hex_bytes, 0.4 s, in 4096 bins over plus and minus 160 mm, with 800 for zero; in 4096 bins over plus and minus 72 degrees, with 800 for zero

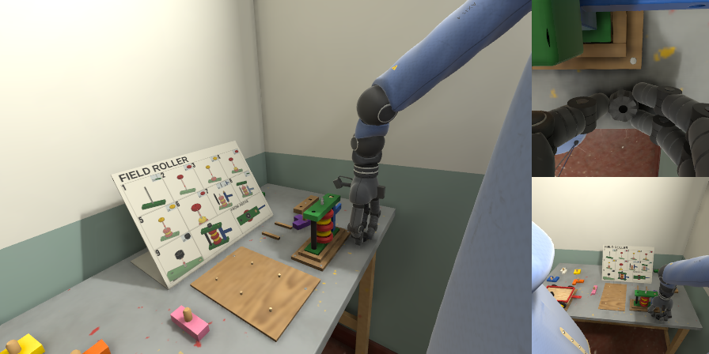R 244 401 614, 0 100 0, 66 1 75, 21, tips 0 -22 177, 15 21 178, -15 21 178. Base. Camera 423, -2 32 95, 100 7 0

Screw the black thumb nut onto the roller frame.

80380269A800800800F9180085B7E08007BF7EC8007B37ED800800800
